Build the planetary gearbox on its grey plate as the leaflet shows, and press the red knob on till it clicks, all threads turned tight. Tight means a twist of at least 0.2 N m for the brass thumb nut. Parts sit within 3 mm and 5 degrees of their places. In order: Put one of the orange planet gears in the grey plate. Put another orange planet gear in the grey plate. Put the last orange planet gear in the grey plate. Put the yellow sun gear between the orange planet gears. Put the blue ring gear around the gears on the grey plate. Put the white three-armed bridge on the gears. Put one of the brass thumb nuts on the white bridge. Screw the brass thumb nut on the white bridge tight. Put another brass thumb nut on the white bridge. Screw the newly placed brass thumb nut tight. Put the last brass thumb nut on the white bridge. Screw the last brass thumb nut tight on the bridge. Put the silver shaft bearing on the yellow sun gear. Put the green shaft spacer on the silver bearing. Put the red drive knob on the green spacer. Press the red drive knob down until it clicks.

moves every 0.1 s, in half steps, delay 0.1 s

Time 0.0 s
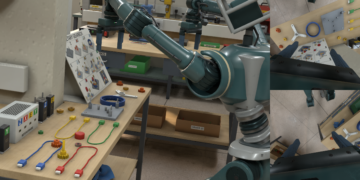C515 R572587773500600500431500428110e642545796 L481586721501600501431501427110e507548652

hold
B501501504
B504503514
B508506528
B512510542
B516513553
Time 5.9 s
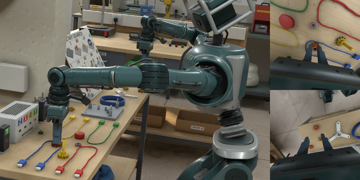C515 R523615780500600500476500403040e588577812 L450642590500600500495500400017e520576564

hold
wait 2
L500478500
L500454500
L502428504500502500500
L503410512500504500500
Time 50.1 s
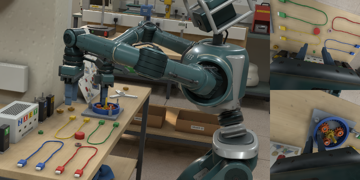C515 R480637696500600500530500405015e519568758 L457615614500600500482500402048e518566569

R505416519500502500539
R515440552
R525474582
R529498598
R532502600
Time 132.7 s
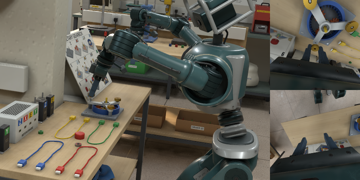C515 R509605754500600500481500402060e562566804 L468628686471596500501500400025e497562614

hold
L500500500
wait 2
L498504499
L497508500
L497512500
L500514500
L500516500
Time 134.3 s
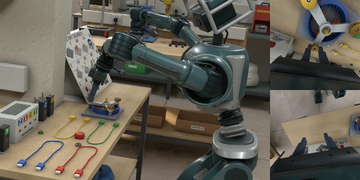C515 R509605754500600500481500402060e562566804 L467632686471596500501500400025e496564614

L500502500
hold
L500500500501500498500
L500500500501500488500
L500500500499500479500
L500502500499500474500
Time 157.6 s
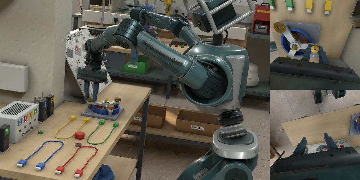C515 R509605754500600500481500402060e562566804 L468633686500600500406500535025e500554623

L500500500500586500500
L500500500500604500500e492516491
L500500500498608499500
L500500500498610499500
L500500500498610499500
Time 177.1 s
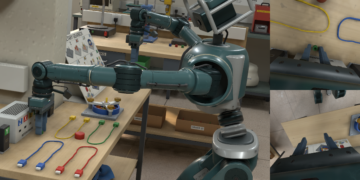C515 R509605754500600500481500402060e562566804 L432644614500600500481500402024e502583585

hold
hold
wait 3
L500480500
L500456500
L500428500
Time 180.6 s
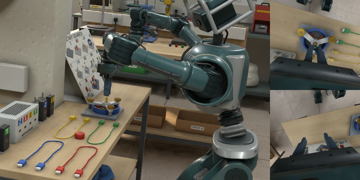C515 R509605754500600500481500402060e562566804 L484625683500600500481500402015e496566609

hold
L501504498
L501508498
L500514500
L499518502
L500518500
L500518500
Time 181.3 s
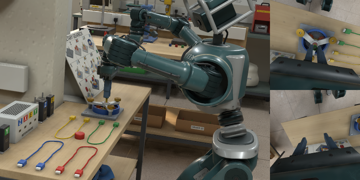C515 R509605754500600500481500402060e562566804 L484628683500600500481500402015e496568609

L500518500
L502518501
hold
L500504500
hold
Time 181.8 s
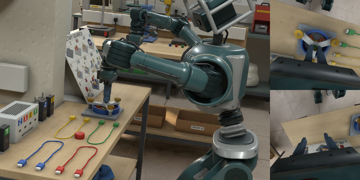C515 R509605754500600500481500402060e562566804 L484632683500600500481500402015e495570609

hold
L500500500501500498510
hold
L500500500500500500500
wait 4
L500480500
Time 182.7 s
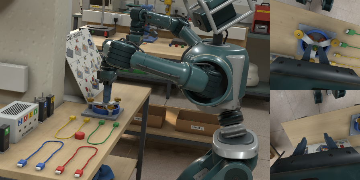C515 R509605754500600500481500402060e562566804 L484632683500600500481500402025e495570609

L498460496
L492450471
L485452443500500500531
L481472420e524490430
L478494407e527502422
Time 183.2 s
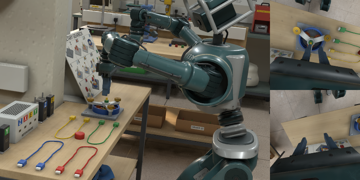C515 R509605754500600500481500402060e562566804 L482622677500600500481500402027e497566603

L477504402e530514418
L474504399e534514423
L474504399
L476504403
L475504401498500499500
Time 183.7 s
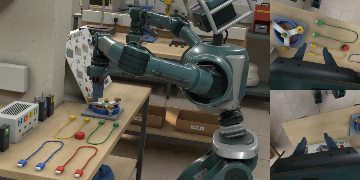C515 R509605754500600500481500402060e562566804 L476622651500600501481501402056e506569582

L475504401
L474504402
L474506402
L477518409e535516464
L480530421e529514472
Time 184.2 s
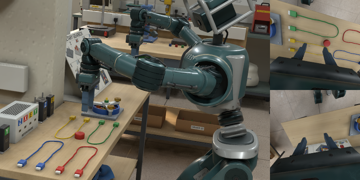C515 R509605754500600500481500402060e562566804 L469623624500600501481501402056e518575566

L486540449
L495546476
L499536494
L500520500
hold
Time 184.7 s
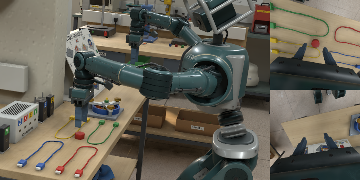C515 R509605754500600500481500402060e562566804 L466633612500600500481500402056e522579562

L500502500
hold
hold
hold
L498514499500500500492
L500528497
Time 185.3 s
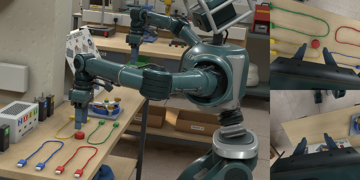C515 R509605754500600500481500402060e562566804 L466634612500600500481500402056e522580562

L500534497
L498530499
L498524499
L500514500
L500508500
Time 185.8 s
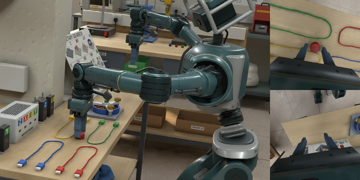C515 R509605754500600500481500402060e562566804 L466642611500600500481500402048e522582562

hold
L500502500
L500500500500500500460
L500500500500500500460
L500500500500500500460
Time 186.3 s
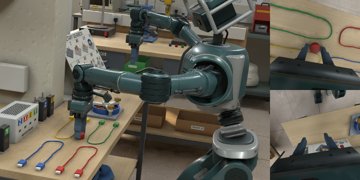C515 R509605754500600500481500402060e562566804 L466643611500600500481500402039e522582562

L500500500500500500466
hold
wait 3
L500480500
L500456500
L500428500
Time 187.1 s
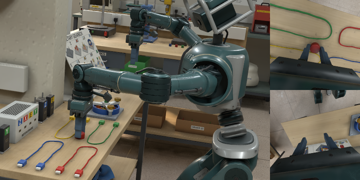C515 R509605754500600500481500402060e562566804 L466641611500600500481500402033e522582562

L499410504e497470508
L505410524e488464516
L512420544e484464521
L519450570
L523480588
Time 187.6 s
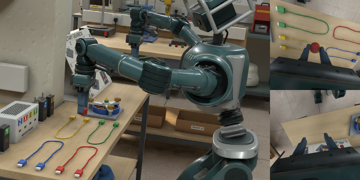C515 R509605754500600500481500402060e562566804 L467620616500600500481500402033e521574564

L525496599
L525500599
L525500599
L524500597e462478559
L526500598e463478565
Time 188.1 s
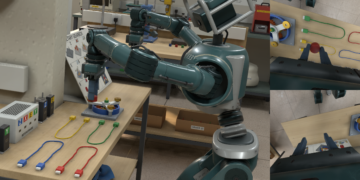C515 R509605754500600500481500402060e562566804 L474617642500600500481500402033e510569577

L526500598e465480569
L525500599e467482576
L523502598
L523502595
L523508591
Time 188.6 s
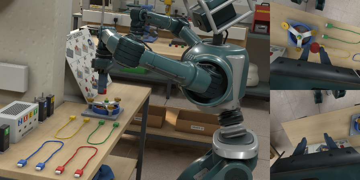C515 R509605754500600500481500402060e562566804 L480617669500600499481499402033e500564597

L517522563
L508534532
L501532511
L499518502
L500508500
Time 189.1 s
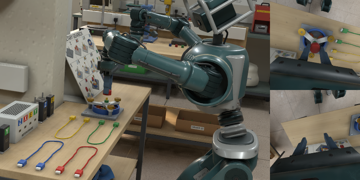C515 R509605754500600500481500402060e562566804 L484623683500600500481500402033e496566609

hold
hold
hold
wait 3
L500504500
L500508500
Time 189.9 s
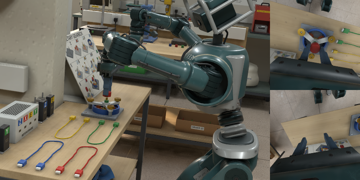C515 R509605754500600500481500402060e562566804 L484624683500600500481500402033e496566609

L501512498
L501514498
L500516500e500500500
L499514502
L499508502
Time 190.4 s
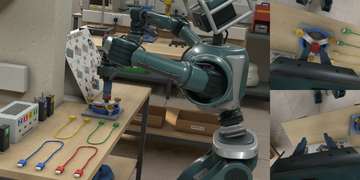C515 R509605754500600500481500402060e562566804 L484628683500600500481500402033e496567609

hold
hold
L500502500500500500510
L500498500500500500508
L500486500
L500476500
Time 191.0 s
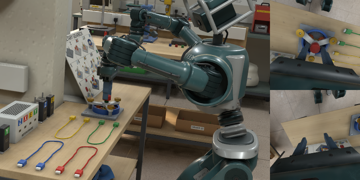C515 R509605754500600500481500402060e562566804 L484628683500600500481500402041e496567609

L500480500
hold
hold
L500500500500500500475
hold
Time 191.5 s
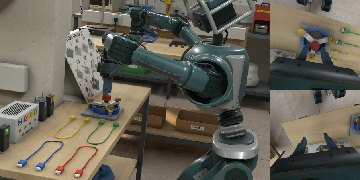C515 R509605754500600500481500402060e562566804 L484624683500600500481500402040e496566609

hold
hold
hold
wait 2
L500508500
L501518498
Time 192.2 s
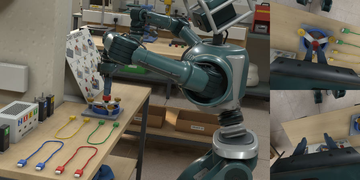C515 R509605754500600500481500402060e562566804 L484624683500600500481500402016e496566609

L501522498
L500526497
L500536497
L500540497
L500542497
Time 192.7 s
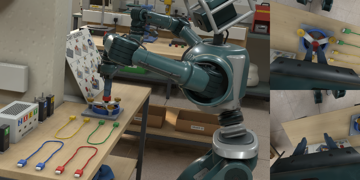C515 R510604754499600500481500402060e562566804 L484626683499600501481500402016e496567609

hold
hold
L500532497
L500520500
L500508500
L500498500500500500527
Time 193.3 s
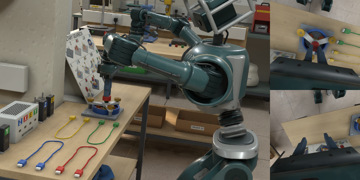C515 R509605754500600500481500402060e562566804 L484626683500600500481500402016e496567609

L500496500
hold
hold
hold
hold
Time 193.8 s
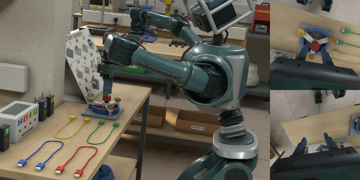C515 R509604754500600500481500402060e562566804 L484625683500600500481500402043e496567609

L500502500
L500510500
L500518500
L500516500
hold
hold
